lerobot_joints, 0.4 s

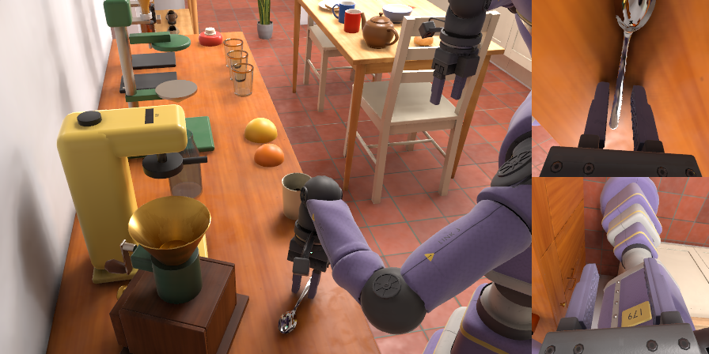R joints 138 45 -97 125 -51 93 -71, 242 -100 259, 0 0 -100, -50 -87 0, 41. L joints 43 57 -48 110 54 -108 140, 319 272 15, -5 29 -96, 98 17 0, 19. Torso joints 383. Camera 55 779 665, 46 -67 -59, -82 -57 0
{"right_j1.pos": 137.9, "right_j2.pos": 45.1, "right_j3.pos": -96.7, "right_j4.pos": 125.0, "right_j5.pos": -51.0, "right_j6.pos": 92.8, "right_j7.pos": -71.0, "right_grip.pos": 60, "left_j1.pos": 43.0, "left_j2.pos": 56.7, "left_j3.pos": -48.1, "left_j4.pos": 110.0, "left_j5.pos": 53.7, "left_j6.pos": -107.9, "left_j7.pos": 140.1, "left_grip.pos": 29, "t1.pos": 382.6}

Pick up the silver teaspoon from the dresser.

{"right_j1.pos": 137.9, "right_j2.pos": 45.1, "right_j3.pos": -96.6, "right_j4.pos": 125.0, "right_j5.pos": -50.9, "right_j6.pos": 92.8, "right_j7.pos": -71.0, "right_grip.pos": 60, "left_j1.pos": 47.3, "left_j2.pos": 57.2, "left_j3.pos": -51.3, "left_j4.pos": 110.2, "left_j5.pos": 55.4, "left_j6.pos": -109.0, "left_j7.pos": 140.7, "left_grip.pos": 35, "t1.pos": 382.3}
